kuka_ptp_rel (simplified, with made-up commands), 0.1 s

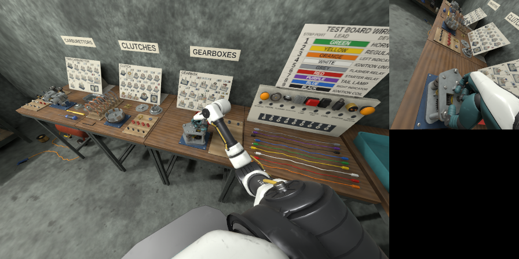R joints 21 26 101 39 -85 -16, 521 -324 134, 0 0 -100, 92 40 0, 16, tips 17 25 106, 17 69 108, 7 44 74, -10 40 66, -21 39 59. Torso joints 434. Base. Head -29 46. Camera 64 -43 688, 61 -33 -72, -48 -88 0

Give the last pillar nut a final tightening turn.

PTP_REL {A1 -0.40, A2 1.82, A3 -0.11, A4 3.66, A5 -0.16, A6 -2.96}
GRIP(15.6)
